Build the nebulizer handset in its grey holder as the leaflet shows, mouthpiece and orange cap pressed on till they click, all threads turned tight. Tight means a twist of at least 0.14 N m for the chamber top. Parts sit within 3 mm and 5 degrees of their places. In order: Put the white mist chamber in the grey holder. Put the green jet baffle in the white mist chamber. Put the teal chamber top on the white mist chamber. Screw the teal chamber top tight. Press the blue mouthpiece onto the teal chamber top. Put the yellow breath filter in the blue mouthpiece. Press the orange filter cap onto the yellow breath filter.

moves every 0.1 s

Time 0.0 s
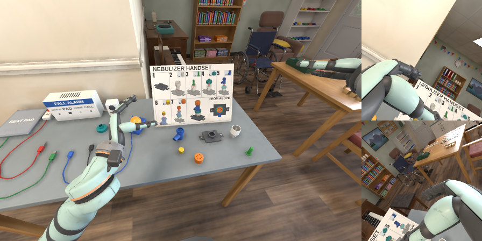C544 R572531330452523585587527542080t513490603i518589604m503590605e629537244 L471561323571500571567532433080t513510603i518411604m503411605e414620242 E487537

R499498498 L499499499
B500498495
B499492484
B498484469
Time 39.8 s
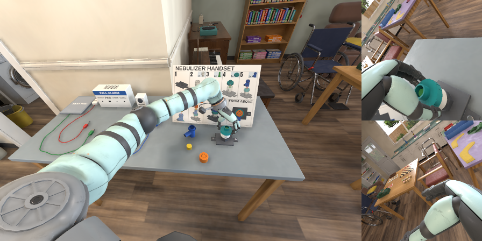C543 R621531252522523595592528472080t513490603i518589604m503590605e605537150 L539615357500600500412500547051t513493605i518429606m503429606e459572331 E530536

L499498499500480500500t499506500i500494500
L499498499500468500500t499503500
L499499500501459499500
L499499499501456499500
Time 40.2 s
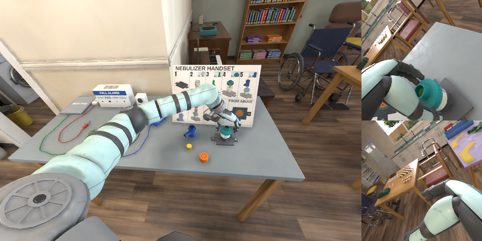C543 R621531252522523595592528472080t513490603i518589604m503590605e605537150 L539616357499600501400499503063t513499605i518423606m503424606e449572332 E530536

L499498499500455499500t500499500m501500500
L499498500499454499500
L500499500499455500500
L500499500500455500500
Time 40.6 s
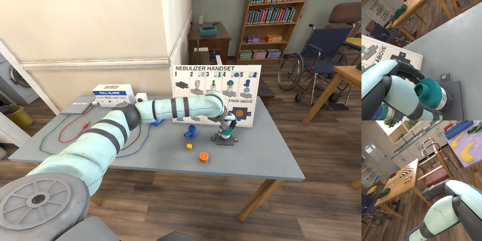C543 R621531253522523595592528472080t513490603i518589604m503590605e606537150 L539616357500600500416499446062t513498605i518423606m504423606e447570333 E530536

L500498500501454500500
L499498500500454500500
L499498500500454500500
L499499500500454501500
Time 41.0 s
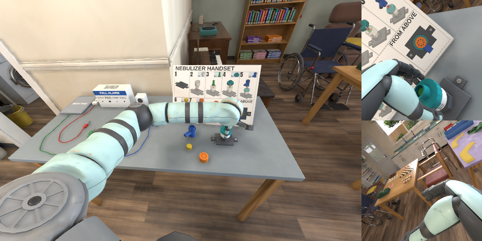C543 R621531253522523595592528472080t513490603i518589604m503590605e605537150 L539616357501600499478500402062t513498605i518423606m504423606e458570332 E530536

L499498500500456501500
L499498499501464501500
L499499499501474501500
L498498499500486500500
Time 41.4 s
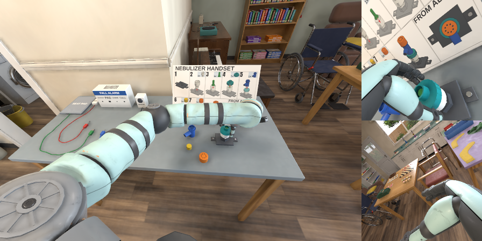C543 R621531253522523595592528472080t513490603i518589604m503590605e605537150 L539615358500600500529500404062t513498605i518423606m504423606e472569328 E530536

L498498499
hold
hold
Lt500499500i500502500m500503500
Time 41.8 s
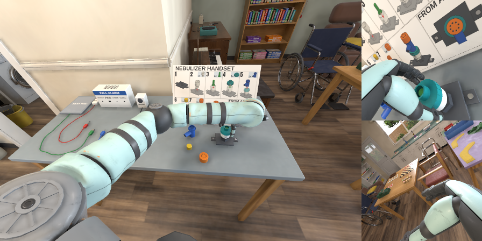C543 R621531253522523595592528472080t513490603i518589604m503590605e605537150 L539615358500600500536500407062t513498605i518423606m504423606e473569328 E530536

Lt500494500i500507500m500508500
Lt500490500i500511500m500512500
Lt500490500i500511500m500512500
Lt500491500i500510500m500506500
